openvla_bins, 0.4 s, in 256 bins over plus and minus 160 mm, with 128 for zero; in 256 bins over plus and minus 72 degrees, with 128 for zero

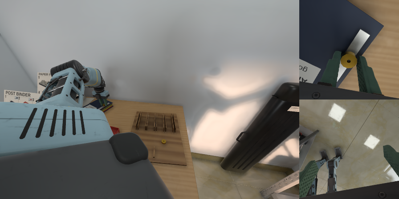R 505 297 -43, 0 84 54, 56 45 -70, 110. L -373 38 818, 0 84 55, 98 11 -18, 28. Base. Head 56 33. Camera 535, 0 -84 -54

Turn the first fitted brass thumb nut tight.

128 128 128 128 128 128 255 129 128 128 128 137 134 0 128 128 128 128 128
